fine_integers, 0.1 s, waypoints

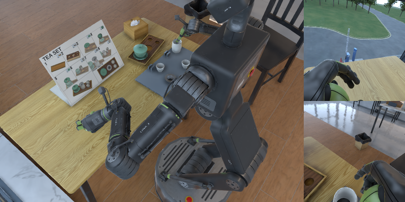R 471 -402 122, 40 13 -91, 31 -95 0, 50, tips 15 2 124, 15 91 125, 7 43 74, -10 40 66, -22 39 60. L 442 402 155, 71 -4 -70, -6 -100 0, 31, tips 15 -24 124, 24 -70 125, 6 -70 125, -10 -40 66, -21 -39 60. Base. Camera -215 751 1158, 38 -49 -78, -78 -62 1
47054,-40190,12165,-29641,-4757,-6526,4977,1542,233,12412,1548,9106,12515,667,4314,7411,-1016,3988,6620,-2169,3862,5962,44158,40207,15484,28777,-923,12051,3069,1498,-2395,12420,2357,-6961,12531,609,-6969,12497,-983,-4038,6585,-2149,-3935,5955,0,0,0

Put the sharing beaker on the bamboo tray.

47103,-40099,10836,-29655,-4726,-6550,4949,1540,233,12374,1552,9123,12514,664,4341,7336,-1020,3978,6612,-2139,3860,5965,44185,40258,15443,28699,-1024,12093,3083,1474,-2361,12412,2356,-6949,12530,757,-6969,12494,-986,-4046,6543,-2134,-3953,5966,-26,-51,-1
